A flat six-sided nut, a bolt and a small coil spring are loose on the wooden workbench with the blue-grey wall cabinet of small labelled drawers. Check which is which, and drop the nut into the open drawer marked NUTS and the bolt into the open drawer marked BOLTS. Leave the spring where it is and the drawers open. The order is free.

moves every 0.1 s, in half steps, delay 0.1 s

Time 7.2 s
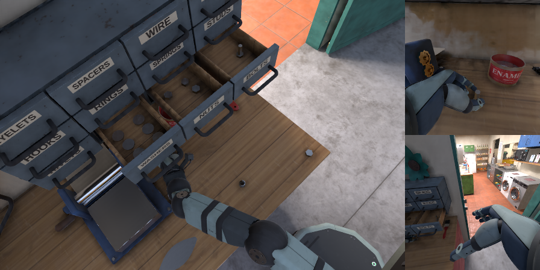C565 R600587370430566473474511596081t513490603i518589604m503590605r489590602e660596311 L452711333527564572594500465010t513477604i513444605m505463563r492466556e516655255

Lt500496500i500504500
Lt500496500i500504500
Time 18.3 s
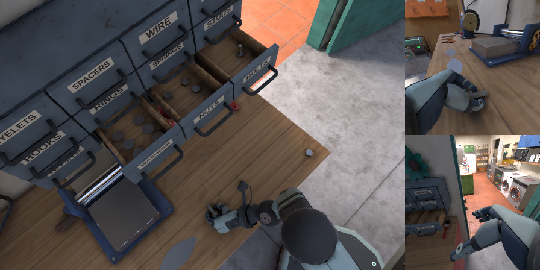C565 R600587370429566473474511596081t513490603i518589604m503590605r489590602e660596311 L483717282452572550572500569010t513478604i513446606m506463562r492466555e531625255

Lt499496500i500505500
Lt499496500i500506500
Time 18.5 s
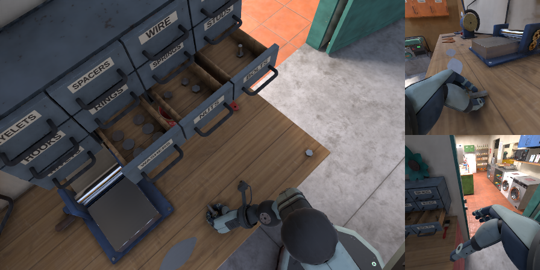C565 R600587370430566473474511596081t513490603i518589604m503590605r489590602e660596311 L483717282452572550572500569007t513476605i513448606m506463562r492466555e531625255

Lt499496500i500506500
Lt500495500i501506500
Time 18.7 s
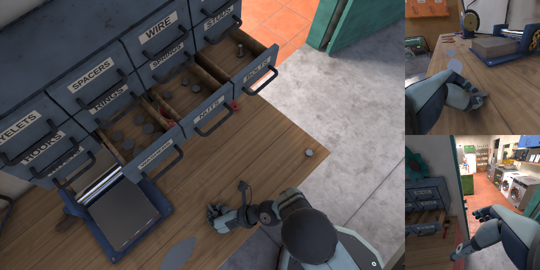C565 R600587370429566473474511596081t513490603i518589604m503590605r489590602e660596311 L483717282452572550572500569004t513474605i513451606m506463562r492466555e531625255

Lt499499499i500503499
Lt500495498i501506497m500500499r500500499
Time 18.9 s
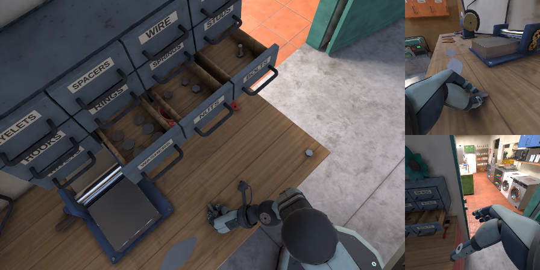C565 R600587370429566473474511596081t513490603i518589604m503590605r489590602e660596311 L483717282452572550572500569003t513474605i513452606m506463562r492466555e531625255

Lt500492497i501508496m500500497r500500497
Lt500494499i501505499
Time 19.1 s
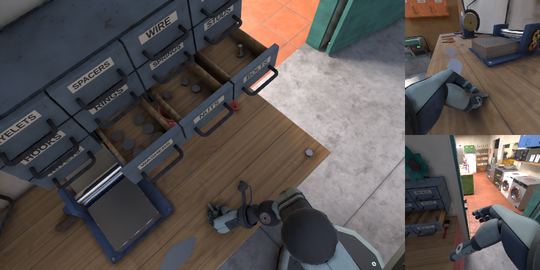C565 R600587370430566473474511596081t513490603i518589604m503590605r489590602e660596311 L483717282452572550572500569003t513474604i514454605m506463561r492466554e531625255

Lt500495499i500503500m500500497
Lm500500497r500500498
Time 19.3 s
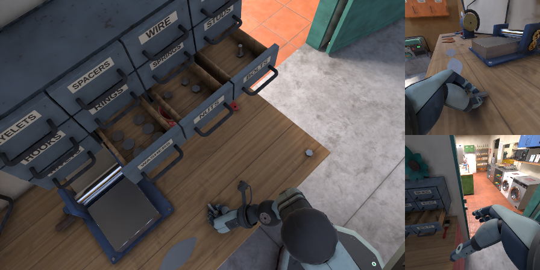C565 R600587370429566473474511596081t513490603i518589604m503590605r489590602e660596311 L483717283452572550572500569002t513474604i513453606m506463559r492466553e531625255

L501498498r500499498
L500484500500504500500
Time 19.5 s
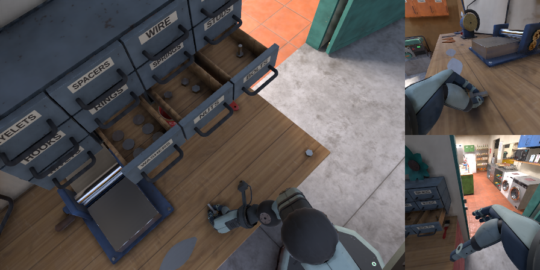C565 R600587370430566473474511596081t513490603i518589604m503590605r489590602e660596311 L483717282452572550572500569002t513474604i513453606m506463558r492466551e531625255

L502466505500508500500
L508448512500510500500
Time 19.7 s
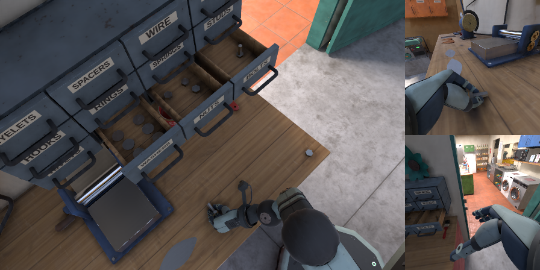C565 R600587370430566473474511596081t513490603i518589604m503590605r489590602e660596311 L484714283453572551574500567002t513473604i513453606m506463557r492465551e531622254

L513436519499512502500
L519422532499514502500
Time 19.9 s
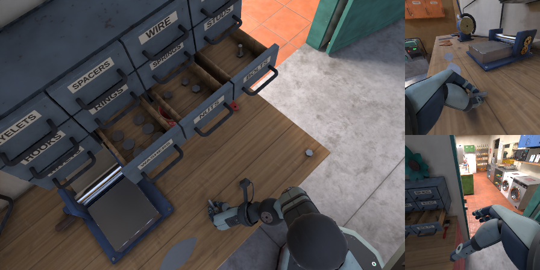C565 R600587370430566473474511596081t513490603i518589604m503590605r489590602e660596311 L485707286455572553577501564002t513473604i513453606m506463557r492465551e533617251

L523414541499514502500
L527410547500514500500
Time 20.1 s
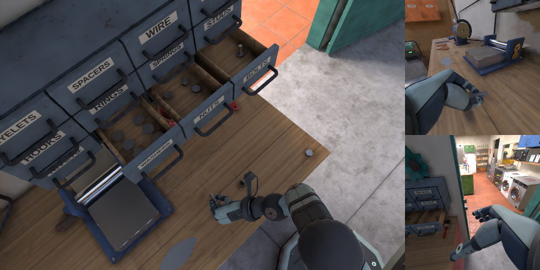C565 R600587370430566473474511596081t513490603i518589604m503590605r489590602e660596311 L487698290458572555580501560002t513473604i513453606m506463557r492465551e537611248

L529410548502514501500
L530410546502516501500
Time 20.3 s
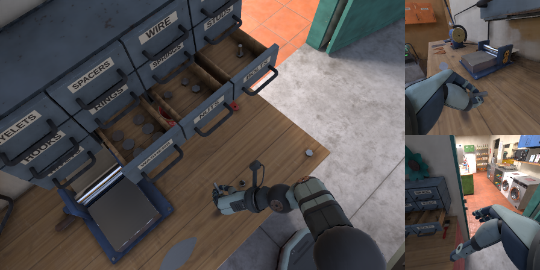C565 R600587370429566473474511596081t513490603i518589604m503590605r489590602e660596311 L490689295460572557583501556002t513473604i513453606m506463557r492465551e540606244

L531410544501520503500
L531408544501522503500
